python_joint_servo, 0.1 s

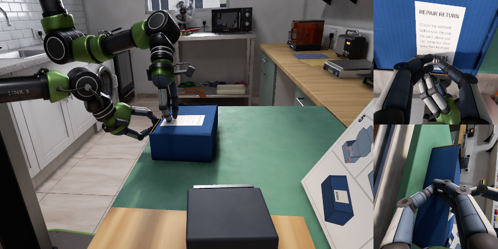R joints -43 -9 95 0 -60 0, 441 118 47, 67 62 -41, 30 28 91, 0, tips 0 -6 144, 12 2 146, -12 2 146. L joints -7 3 101 39 -91 103, 495 98 90, 8 -1 -100, 4 -100 1, 7, tips 0 13 146, 12 -13 147, -12 -11 146. Torso joints 699. Base. Camera 700 -577 351, -21 90 -38, 98 21 -5
right.servo_j([-0.756, -0.150, 1.650, 0.000, -1.048, 0.004])
right.gripper.move(0.000)
right.move_thumb(0.000, -0.006, 0.144)
right.move_index(0.012, 0.002, 0.146)
right.move_middle(-0.012, 0.002, 0.146)
left.servo_j([-0.128, 0.047, 1.761, 0.683, -1.584, 1.800])
left.gripper.move(0.007)
left.move_thumb(0.000, 0.013, 0.146)
left.move_index(0.012, -0.013, 0.147)
left.move_middle(-0.012, -0.011, 0.146)
torso.move(0.699)
base.move(0.000, 0.000, 0.000)

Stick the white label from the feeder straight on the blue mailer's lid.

right.servo_j([-0.754, -0.149, 1.650, 0.001, -1.049, 0.003])
right.move_thumb(0.000, -0.005, 0.144)
left.servo_j([-0.129, 0.040, 1.748, 0.681, -1.579, 1.795])
left.gripper.move(0.013)
left.move_thumb(0.000, 0.016, 0.147)
left.move_index(0.012, -0.011, 0.147)
left.move_middle(-0.012, -0.016, 0.149)
